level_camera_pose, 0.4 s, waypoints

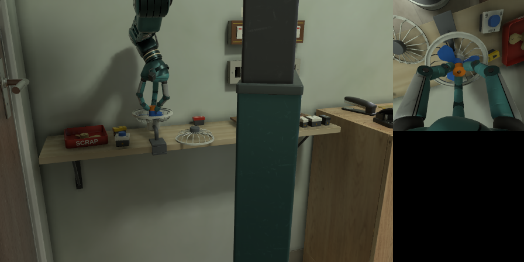R -153 255 1167, -12 99 4, -86 -12 50, 19, tips 0 -17 152, 17 10 151, -15 8 152. Base. Camera 365, 0 28 96, 100 1 0
R462564542488599504414488550019t500500500i500500500m500500500 B500500500

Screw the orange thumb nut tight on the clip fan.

R461563542495599512491487599019t500528483i467481475m534480472
